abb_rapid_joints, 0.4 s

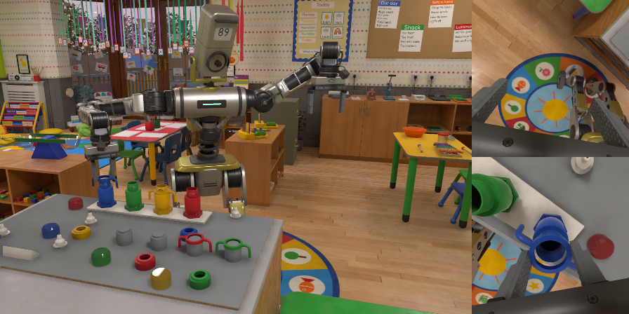R joints 107 116 -110 135 -98 92 -2, 221 -420 132, 0 0 -100, 36 -93 0, 52. L joints -1 118 20 105 123 -99 23, 337 386 370, 0 0 -100, 0 -100 0, 110. Torso joints 420. Base. Camera 1593 -222 571, -94 20 -27, 21 98 0
T_ROB_R: MoveAbsJ [107.2,116.3,-109.9,134.6,-98.5,92.1,-1.7], vmax, fine, tool0;
T_ROB_R: g_MoveTo 51.6;
T_ROB_L: MoveAbsJ [-0.7,118.5,20.4,104.7,122.9,-99.4,22.9], vmax, fine, tool0;
T_ROB_L: g_MoveTo 110.0;
Set_torso [419.6];
Set_base [0.0,0.0,0.0];

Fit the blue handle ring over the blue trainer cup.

T_ROB_R: MoveAbsJ [104.7,115.4,-114.7,133.4,-102.4,86.0,-1.4], vmax, fine, tool0;
T_ROB_R: g_MoveTo 47.6;
